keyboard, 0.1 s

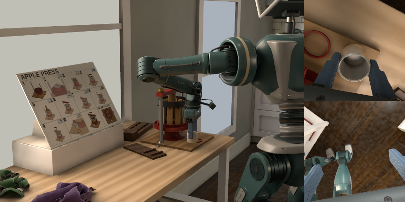R 682 326 2001, -1 100 0, 94 1 33, 110. L 178 537 1767, 0 100 -1, -35 -1 -94, 46. Base. Camera 601, 0 21 98, 100 0 0

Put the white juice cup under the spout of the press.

L> d5 f2 w7 x2
